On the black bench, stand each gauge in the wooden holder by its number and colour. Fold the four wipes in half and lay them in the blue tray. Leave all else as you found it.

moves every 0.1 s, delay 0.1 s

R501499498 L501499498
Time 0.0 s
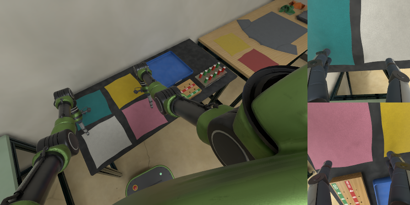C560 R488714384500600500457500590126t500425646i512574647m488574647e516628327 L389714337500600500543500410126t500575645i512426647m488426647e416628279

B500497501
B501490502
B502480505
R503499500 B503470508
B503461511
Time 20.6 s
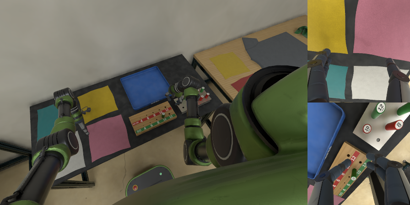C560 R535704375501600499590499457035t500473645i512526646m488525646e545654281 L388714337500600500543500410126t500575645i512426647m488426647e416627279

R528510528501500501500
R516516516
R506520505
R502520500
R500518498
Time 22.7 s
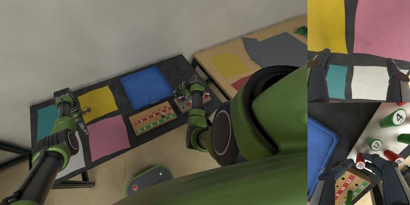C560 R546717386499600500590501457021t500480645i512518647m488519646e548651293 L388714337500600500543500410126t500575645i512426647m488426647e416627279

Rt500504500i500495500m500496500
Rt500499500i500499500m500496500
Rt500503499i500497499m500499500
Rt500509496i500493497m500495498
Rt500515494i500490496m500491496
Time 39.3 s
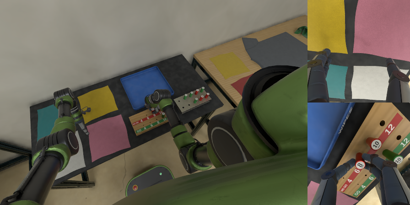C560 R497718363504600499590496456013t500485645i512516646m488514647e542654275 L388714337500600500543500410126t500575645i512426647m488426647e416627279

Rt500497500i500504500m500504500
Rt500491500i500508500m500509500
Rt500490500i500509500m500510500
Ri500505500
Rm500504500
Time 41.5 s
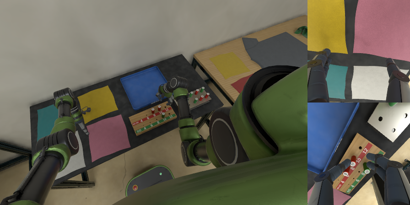C560 R520704374502600499590498456036t500473645i512526646m488526647e543654280 L388714337500600500543500410126t500575645i512426647m488426647e416627279

R558499527
R558499527501500501500
R558500526
R556502525
R543508519500500500500
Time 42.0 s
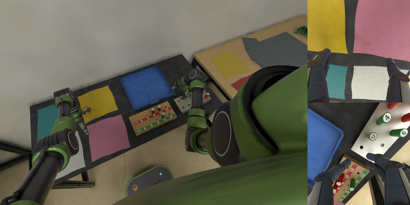C560 R545704386500600500590500456036t500473645i512526646m488526647e548651292 L388714337500600500543500410126t500575645i512426647m488426647e416627279

R527515512
R512520505500500500500
R504521501
R500520499
R499517498
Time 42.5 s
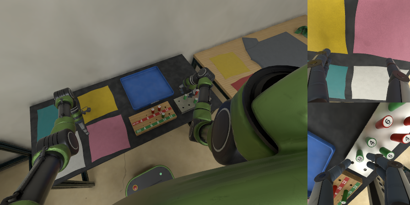C560 R557711391499600499590500456036t500473645i512526646m488526647e552648300 L388714337500600500543500410126t500575645i512426647m488426647e416627279

R499514498
R500510499
R500506499
hold
hold
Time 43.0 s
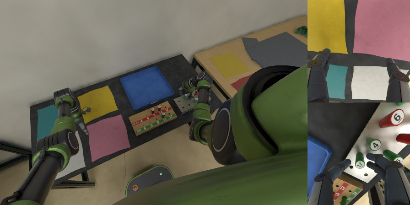C560 R557717391499600500590500456036t500473645i512526646m488526647e553648300 L388714337500600500543500410126t500575645i512426647m488426647e416627279

hold
hold
R499498499t500504500i500496500m500496500
Rm500495500
Rt500504500i500496500m500495500
Rt500504500i500496500m500495500
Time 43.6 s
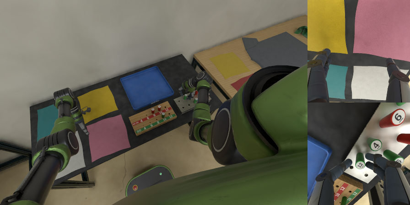C560 R557717391500600500590500456030t500476645i512523646m488523647e552648300 L388714337500600500543500410126t500575645i512426647m488426647e416627279

Rt500504500i500496500m500495500
Rt500504500i500496500m500495500
Rt500504500i500496500m500495500
Rt500504500i500496500m500495500
Rt500504500i500496500m500495500
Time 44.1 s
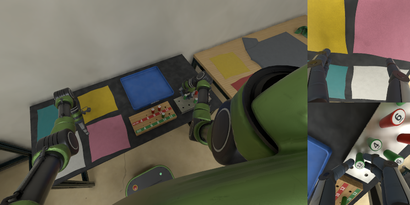C560 R557717391500600500590500456018t500482645i512518646m488516647e552648300 L388714337500600500543500410126t500575645i512426647m488426647e416627279

Rt500504500i500496500m500495500
Rt500502499i500498499m500497499
Rt500508497i500494498m500493497
Rt500514494i500490496m500489495
Rt500515493i500489496m500488495
Rt500515493i500488495m500488495
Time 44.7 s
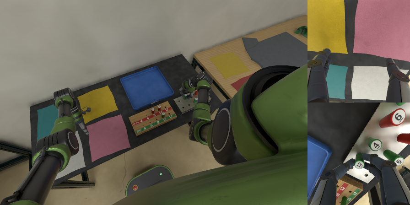C560 R557717391500600500590500456012t500485645i512515646m488513646e552648300 L388714337500600500543500410126t500575645i512426647m488426647e416627279

Rt500514494
Ri500487495
hold
R499499499
hold
hold
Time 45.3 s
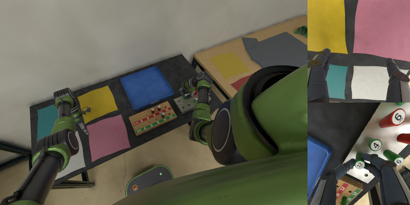C560 R557717391500600500590500456011t500486644i512515646m488513646e552648300 L388714337500600500543500410126t500575645i512426647m488426647e416627279

hold
hold
R499499499
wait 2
R499497499
R499495499
R499492499
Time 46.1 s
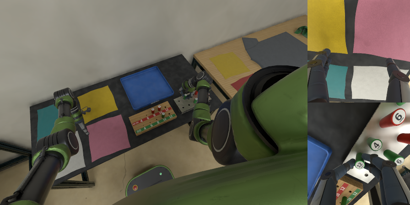C560 R557717391500600500590500456011t500486644i512515646m488513646e552648300 L388714337500600500543500410126t500575645i512426647m488426647e416627279

R499489499
R499484499
R498480498
R493478492
R485480483
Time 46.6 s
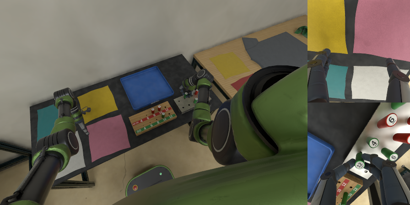C560 R556711391500600500590500456011t500486644i512515646m488513646e552648300 L388714337500600500543500410126t500575645i512426647m488426647e416627279

R475486472
R466492463501500500500
R461497458
R460499457
R460499457
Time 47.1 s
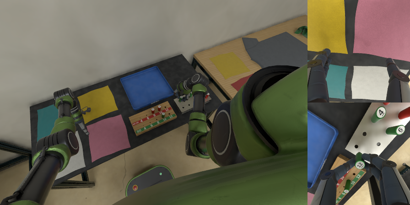C560 R544707379500600501590500457011t500486644i512515646m488513646e547653287 L388714337500600500543500410126t500575645i512426647m488426647e416627279

R460500458
R462501459501500500500
R466504463
R477508474
R487512486
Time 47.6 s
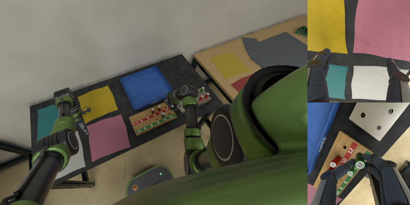C560 R528708362501600502590500456011t500486644i512515646m488513646e544655268 L388714337500600500543500410126t500575645i512426647m488426647e416627279

R496512495t500513495m500487495
R499511498
R501506499500500501500
hold
hold
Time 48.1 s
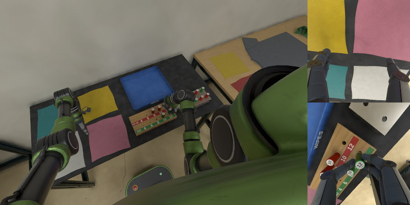C560 R526712360500600502590501456011t500485644i512515646m488513646e544655264 L388714337500600500543500410126t500575645i512426647m488426647e416627279

R500499499
hold
hold
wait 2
R501500499
hold
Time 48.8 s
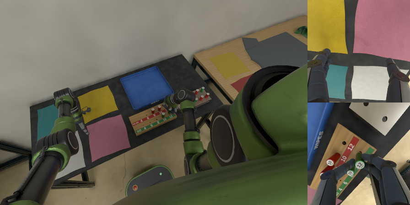C560 R526712360500600502590501456011t500485644i512515646m488513646e544655264 L388714337500600500543500410126t500575645i512426647m488426647e416627279

hold
hold
R501499499499500499500
hold
R501500499499500498500
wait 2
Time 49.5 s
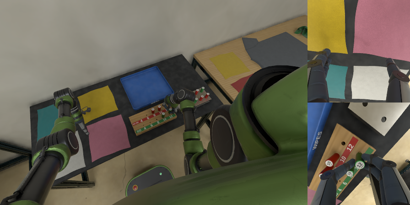C560 R527713360501600501590499456011t500485644i512515646m488513646e544655265 L388714337500600500543500410126t500575645i512426647m488426647e416627279

hold
R500499499
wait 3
R500500499
R500501498
R500502498
R500503498
R500503499
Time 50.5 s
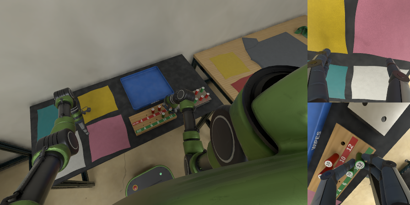C560 R527713360502600501590499456011t500485644i512515646m488513646e544655265 L388714337500600500543500410126t500575645i512426647m488426647e416627279

R500504499
R500504500
R500505499
R500505499
R500505499
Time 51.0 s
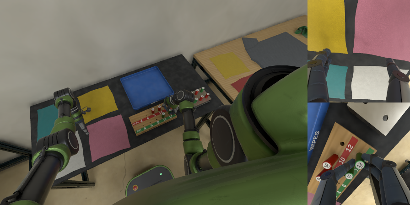C560 R527715360502600501590499456011t500485644i512515646m488513646e544655265 L388714337500600500543500410126t500575645i512426647m488426647e416627279

R500505499
R500505499
R500505499
hold
hold
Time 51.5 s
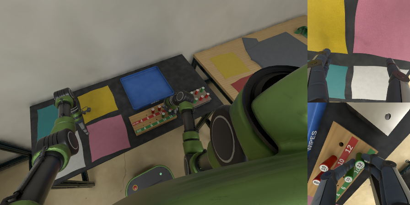C560 R526718360502600501590499456011t500485644i512515646m488513646e544655265 L388714337500600500543500410126t500575645i512426647m488426647e416627279

Rt500512496i500486495
R500499499499500500500
hold
hold
hold
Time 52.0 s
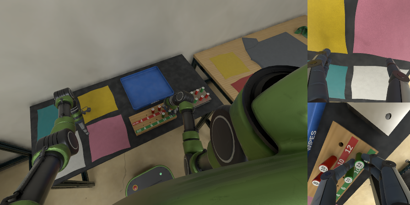C560 R526718360502600500590499456011t500485645i512514646m488512646e544655266 L388714337500600500543500410126t500575645i512426647m488426647e416627280

R501500499t500507498i500494498m500494498
Rt500501500i500499500m500499500
Rt500499500i500501500m500501500
Rt500497500i500503500m500503500
R500500499t500496500i500504500m500504500
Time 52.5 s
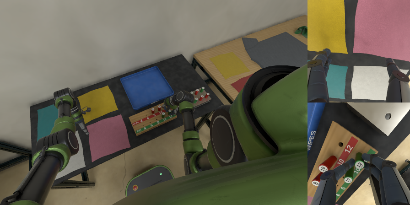C560 R527718360502600500590498456015t500483645i512516647m488513647e544655266 L388714337500600500543500410126t500575645i512426647m488426647e416627280

Rt500492500i500508500m500511500
Rt500492500i500509500m500512500
Ri500506500m500509500
Rt500497500m500504500
Ri500501500
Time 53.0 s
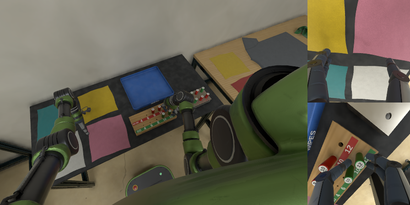C560 R527718360502600500590498456035t500474645i512525647m488526647e544655266 L388714337500600500543500410126t500575645i512426647m488426647e416627279

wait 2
R500495499
R500489499
R500481499
R501476499
R501473499
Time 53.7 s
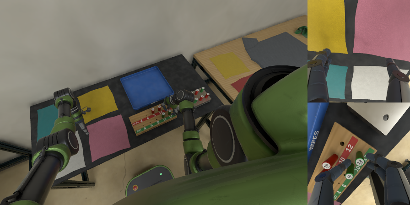C560 R526714360502600500590499456035t500473645i512526647m488526647e544655266 L388714337500600500543500410126t500575645i512426647m488426647e416627279

R504473501
R516477507
R531482514
R545490521
R553495525500500501500
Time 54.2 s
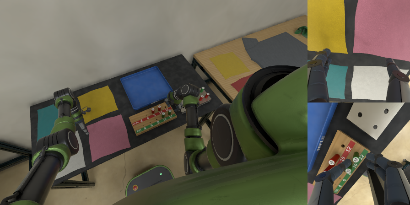C560 R533705363501600500590499456035t500473645i512526647m488526647e544655268 L388714337500600500543500410126t500575645i512426647m488426647e416627280

R556499526
R557499526
R557499526
R557499526500500500500
R557500527
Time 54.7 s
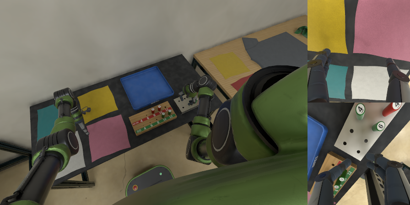C560 R557704374500600500590500456035t500473645i512526647m488526647e548653282 L388714337500600500543500410126t500575645i512426647m488426647e416627279

R554503525
R541509519
R524516510
R510520503
R502521500
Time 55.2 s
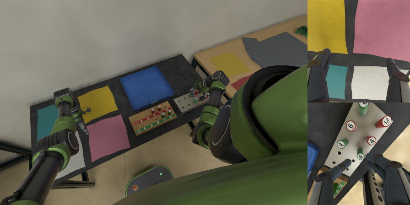C560 R574708383499600499590500456035t500473645i512526647m488526647e556649295 L388714337500600500543500410126t500575645i512426647m488426647e415627279

R500518499
R499516499
R500513499
R500510499
R500506499
